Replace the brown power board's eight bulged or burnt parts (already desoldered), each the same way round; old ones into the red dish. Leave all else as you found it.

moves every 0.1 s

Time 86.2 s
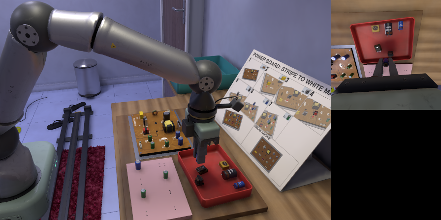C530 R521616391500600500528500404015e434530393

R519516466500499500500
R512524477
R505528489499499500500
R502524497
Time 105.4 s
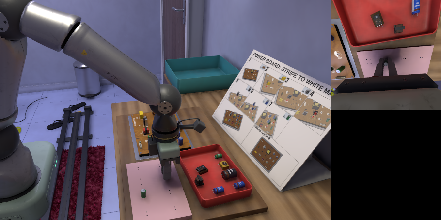C530 R497631394500600500522500402012e421522393

R500477500
R500469502
R500468513
R501473525
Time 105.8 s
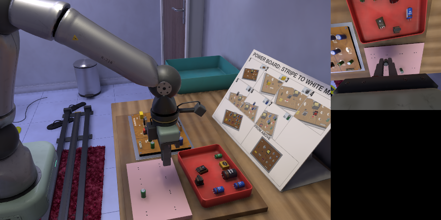C530 R497618396500600500522500402012e416519396

R501485536500500501500
R501495544
R502500547
R501501546
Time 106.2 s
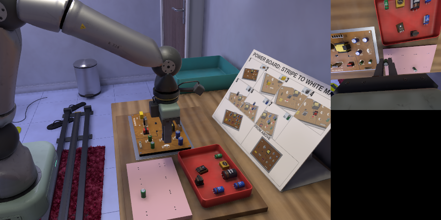C530 R498614415500600500522500402012e416519401

R500506541501501500500
R500511533
R501513519
R501513508
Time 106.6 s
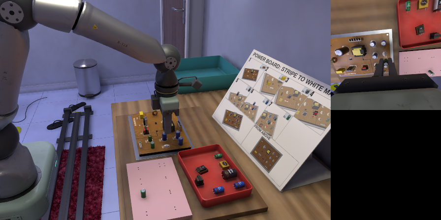C530 R498618429500600500521500402012e420521405

R500507501
hold
hold
hold
hold
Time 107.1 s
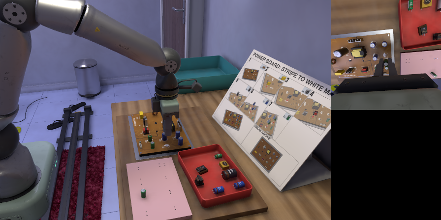C530 R498619429500600501521501402012e421521405

R500505500
R500510500499499500500
R500513500
R500514500
